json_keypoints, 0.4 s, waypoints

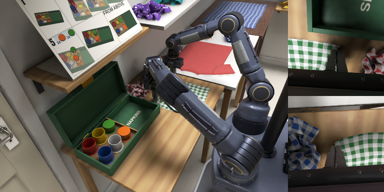R 533 -269 45, 0 0 -100, -100 -1 0, 2. L 533 -39 36, 0 0 -100, 100 1 0, 2. Base. Camera 93 744 802, 42 -65 -64, -87 -49 -8
{"right": {"points": [532.6, -268.7, 165.1, 543.7, -268.9, 45.1, 521.5, -269.1, 45.1]}, "left": {"points": [532.9, -38.3, 156.5, 544.0, -38.6, 36.5, 521.6, -38.8, 36.5]}, "base": [0.0, 0.0, 0.000]}

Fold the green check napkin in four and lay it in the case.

{"right": {"points": [492.7, -272.1, 192.5, 505.5, -271.6, 72.5, 480.6, -272.5, 72.4]}, "left": {"points": [490.0, -39.4, 186.7, 499.9, -39.6, 66.7, 479.9, -39.8, 66.7]}}
